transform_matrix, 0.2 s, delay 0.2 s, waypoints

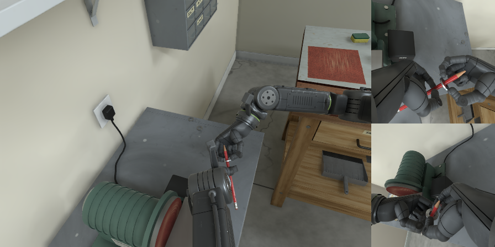R 443 -223 180, -8 97 -24, 87 -5 -50, 10, tips 14 22 91, 15 54 92, 6 37 56, -8 35 50, -18 34 45. L 432 -213 160, -59 -67 -45, -69 13 72, 0, tips 15 -29 90, 16 -45 92, 5 -38 54, -9 -35 49, -18 -35 44. Camera 431 153 719, 19 -66 -72, -98 -20 -8
right matrix: 0.494 0.866 -0.077 0.443 0.243 -0.053 0.968 -0.223 0.834 -0.498 -0.237 0.180; gripper: 0.010; thumb: 0.014 0.022 0.091; index: 0.015 0.054 0.092; middle: 0.006 0.037 0.056; ring: -0.008 0.035 0.050; little: -0.018 0.034 0.045
left matrix: 0.423 -0.685 -0.593 0.432 -0.733 0.126 -0.668 -0.213 0.532 0.717 -0.449 0.160; gripper: 0.000; thumb: 0.015 -0.029 0.090; index: 0.016 -0.045 0.092; middle: 0.005 -0.038 0.054; ring: -0.009 -0.035 0.049; little: -0.018 -0.035 0.044

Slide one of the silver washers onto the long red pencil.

right matrix: 0.493 0.866 -0.081 0.444 0.257 -0.056 0.965 -0.224 0.831 -0.496 -0.250 0.179; thumb: 0.014 0.021 0.091; index: 0.015 0.055 0.092; middle: 0.006 0.037 0.057; little: -0.017 0.034 0.044
left matrix: 0.431 -0.679 -0.594 0.433 -0.732 0.122 -0.670 -0.214 0.528 0.723 -0.445 0.160; gripper: 0.002; thumb: 0.017 -0.033 0.089; index: 0.016 -0.042 0.089; middle: 0.005 -0.037 0.055; ring: -0.008 -0.035 0.049; little: -0.017 -0.034 0.044
